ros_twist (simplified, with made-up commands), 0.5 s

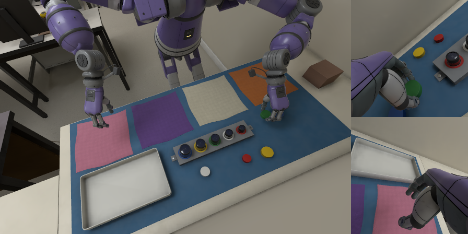R 328 -485 138, 0 1 -100, 84 -54 0, 50, tips 15 14 125, 24 79 126, 6 79 126, -10 40 66. L 539 136 60, 0 0 -100, -99 14 0, 33, tips 15 -20 124, 24 -69 125, 6 -69 125, -10 -43 56. Base. Camera 773 -317 674, -52 13 -84, 37 93 -9

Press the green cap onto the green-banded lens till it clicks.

right_twist: {linear: {x: 0.000, y: 0.000, z: 0.000}, angular: {x: 0.00, y: 0.00, z: 0.00}}
right_gripper: {position: 0.050}
right_thumb: {thumb_x: 0.000, thumb_y: 0.000, thumb_z: 0.000}
right_index: {index_x: 0.000, index_y: 0.000, index_z: 0.000}
right_middle: {middle_x: 0.000, middle_y: 0.000, middle_z: 0.000}
right_ring: {ring_x: 0.000, ring_y: 0.000, ring_z: 0.000}
left_twist: {linear: {x: 0.005, y: -0.129, z: 0.064}, angular: {x: 0.00, y: 0.00, z: -0.11}}
left_gripper: {position: 0.019}
left_thumb: {thumb_x: 0.000, thumb_y: 0.000, thumb_z: 0.000}
left_index: {index_x: 0.000, index_y: 0.000, index_z: 0.000}
left_middle: {middle_x: 0.000, middle_y: 0.000, middle_z: 0.000}
left_ring: {ring_x: 0.000, ring_y: 0.000, ring_z: 0.000}
cmd_vel: {linear: {x: 0.000, y: 0.000}, angular: {z: 0.000}}
